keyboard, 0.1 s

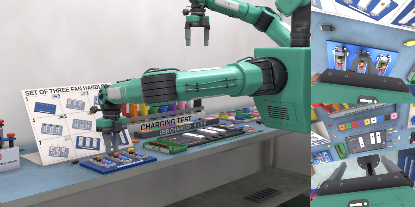R 188 20 1947, 0 100 0, 73 0 68, 110. L -163 410 1561, 0 100 0, 73 0 68, 25. Base. Camera 1255, 0 15 99, 100 0 0

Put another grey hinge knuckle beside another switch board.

L> a1 f1 w1 x5
